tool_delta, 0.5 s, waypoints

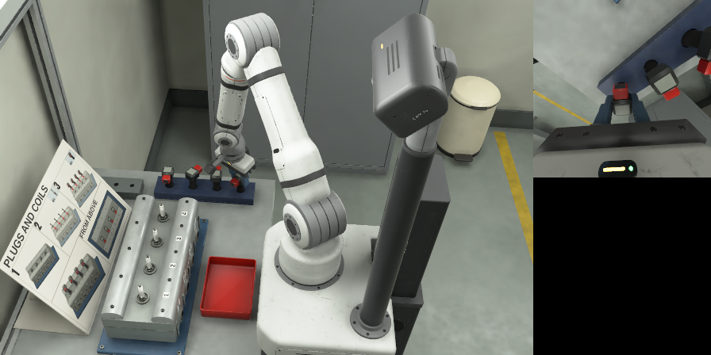R -48 1264 1234, 13 98 17, -77 0 63, 32. Base. Camera 1341, 2 71 70, 100 -2 0

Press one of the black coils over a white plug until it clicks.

R493500461500500498469 B500500500
